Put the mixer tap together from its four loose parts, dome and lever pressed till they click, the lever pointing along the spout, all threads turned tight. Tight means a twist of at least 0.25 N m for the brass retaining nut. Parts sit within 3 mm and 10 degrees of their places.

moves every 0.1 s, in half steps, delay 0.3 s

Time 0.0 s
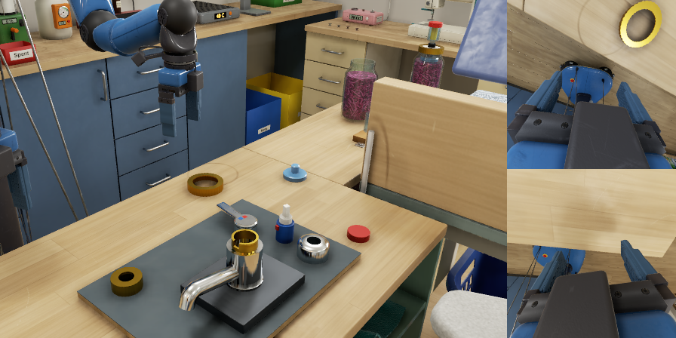C527 R409600404500600500462500408094e360566462 L464600502500600500462500408094e410561557

hold
B501501500
B505503500
B511506500
B516510500
B521513500
B525515500
B528517500
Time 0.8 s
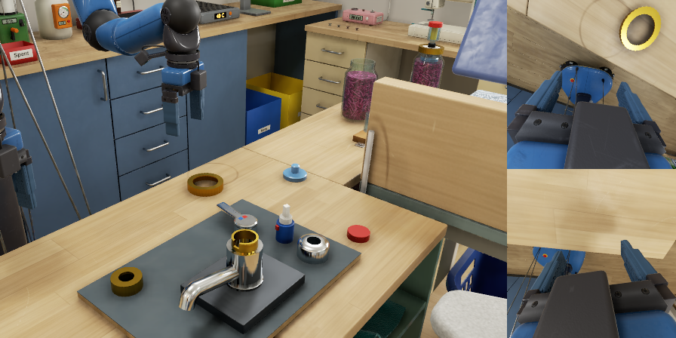C527 R412600404500600500462500408094e363566462 L467599502500600500462500408094e413561557

B530518500
B532519500
B533520500
B533520500
B532520500
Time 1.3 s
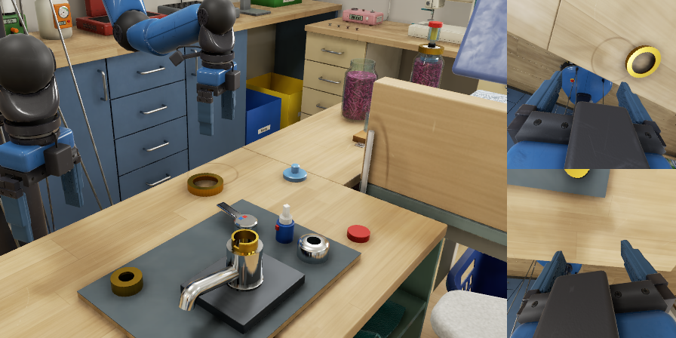C527 R430600407500600500462500408094e379566465 L485600505500600500462500408094e429561560

B531519500
B529518500
L497498500 B526516500
B522513500
R497498500 B518510500
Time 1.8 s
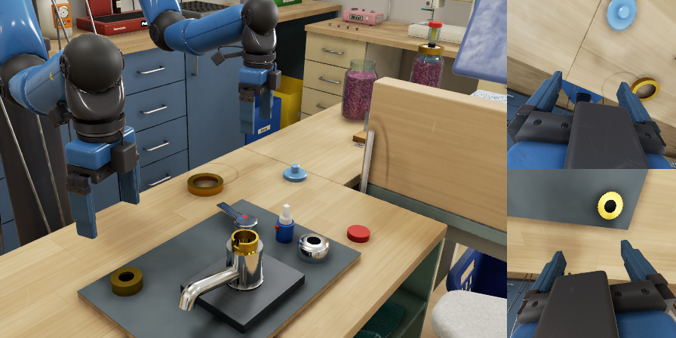C527 R451600410500600500462500408094e400566468 L506600508500600500462500408094e450561563

B513508500
B508505500
hold
hold
hold
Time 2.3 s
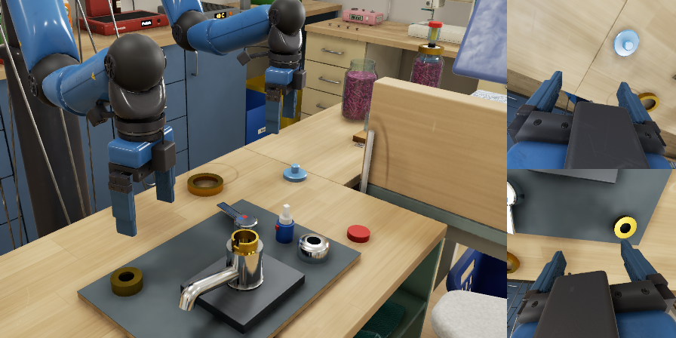C527 R463600412500600500462500408094e414566470 L518600510500600500462500408094e463561565

hold
hold
hold
R524496508499504499460
R546494514499510496500
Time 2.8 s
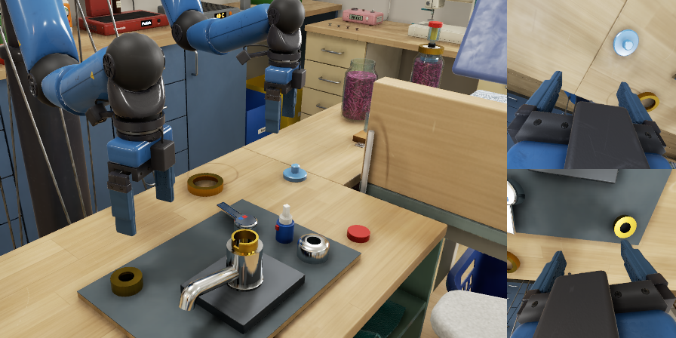C527 R463600412500600500462500408094e414566470 L518600510500600500462500408094e464561565

R570490521499514496500
R587488527497518494500
R598486527496520493500
R603488529496522493500
R603486529496522493500
